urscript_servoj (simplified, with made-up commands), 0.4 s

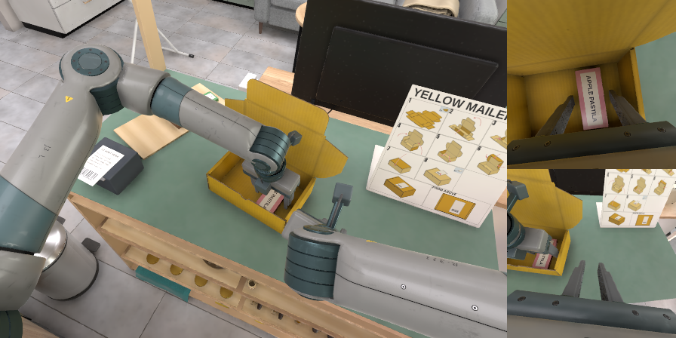R joints 126 24 -112 133 70 -75 111, 563 -72 953, 64 1 -77, 2 -100 0, 30. L joints 106 27 -110 106 86 -71 80, 637 106 819, 24 1 -97, 3 -100 0, 80. Torso joints 543. Base. Camera 247 -75 1490, 51 33 -79, 58 -81 4
right: servoj([2.1993, 0.4212, -1.9536, 2.3213, 1.2285, -1.3066, 1.9375])
right: rq_move(196)
left: servoj([1.8544, 0.4764, -1.9235, 1.8470, 1.5057, -1.2469, 1.4042])
left: rq_move(95)
set_torso([0.543])
set_base([0.000, 0.000, 0.0000])

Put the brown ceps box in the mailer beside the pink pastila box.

right: servoj([2.1977, 0.4201, -1.9546, 2.3225, 1.2258, -1.3073, 1.9403])
left: servoj([1.9634, 0.5221, -1.8619, 1.8564, 1.6281, -1.3349, 1.3376])
set_torso([0.544])
set_base([0.000, 0.000, -0.0003])
